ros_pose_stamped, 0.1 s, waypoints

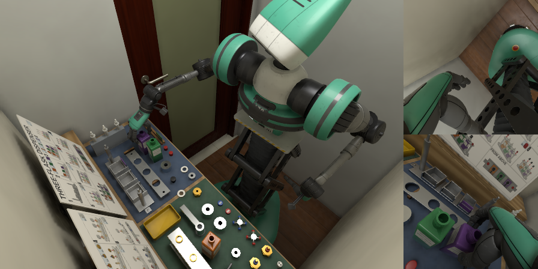R 390 -407 957, 0 0 -100, 100 -2 0, 56, tips 15 10 124, 24 80 125, 6 81 126, -10 41 58, -22 41 52. L 26 209 834, -37 -74 -56, 25 -66 71, 96, tips 15 12 123, 21 -106 124, 4 -106 125, -13 -107 122, -28 -104 102. Base. Camera 716 332 1846, -45 -47 -76, -72 70 0
right_pose: {position: {x: 0.3898, y: -0.4069, z: 0.9567}, orientation: {x: 0.715, y: 0.699, z: -0.001, w: 0.001}}
right_gripper: {position: 0.0558}
right_thumb: {thumb_x: 0.0147, thumb_y: 0.0097, thumb_z: 0.1245}
right_index: {index_x: 0.0236, index_y: 0.0803, index_z: 0.1254}
right_middle: {middle_x: 0.0063, middle_y: 0.0806, middle_z: 0.1255}
right_ring: {ring_x: -0.0095, ring_y: 0.0411, ring_z: 0.0577}
right_little: {little_x: -0.0222, little_y: 0.0412, little_z: 0.0522}
left_pose: {position: {x: 0.0258, y: 0.2091, z: 0.8335}, orientation: {x: 0.883, y: 0.036, z: -0.224, w: 0.411}}
left_gripper: {position: 0.0960}
left_thumb: {thumb_x: 0.0151, thumb_y: 0.0120, thumb_z: 0.1231}
left_index: {index_x: 0.0211, index_y: -0.1057, index_z: 0.1242}
left_middle: {middle_x: 0.0040, middle_y: -0.1062, middle_z: 0.1253}
left_ring: {ring_x: -0.0126, ring_y: -0.1069, ring_z: 0.1215}
left_little: {little_x: -0.0282, little_y: -0.1044, little_z: 0.1022}
base: {forward: 0.0000, left: 0.0000, turn_left: 0.000}

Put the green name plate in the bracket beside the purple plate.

right_pose: {position: {x: 0.3899, y: -0.4071, z: 0.9903}, orientation: {x: 0.715, y: 0.699, z: -0.001, w: 0.001}}
right_gripper: {position: 0.0616}
right_thumb: {thumb_x: 0.0147, thumb_y: 0.0096, thumb_z: 0.1245}
right_index: {index_x: 0.0236, index_y: 0.0834, index_z: 0.1254}
right_middle: {middle_x: 0.0063, middle_y: 0.0835, middle_z: 0.1255}
right_ring: {ring_x: -0.0100, ring_y: 0.0408, ring_z: 0.0648}
right_little: {little_x: -0.0216, little_y: 0.0401, little_z: 0.0575}
left_pose: {position: {x: 0.0254, y: 0.2091, z: 0.8332}, orientation: {x: 0.882, y: 0.034, z: -0.223, w: 0.414}}
base: {forward: -0.0004, left: 0.0005, turn_left: 0.000}
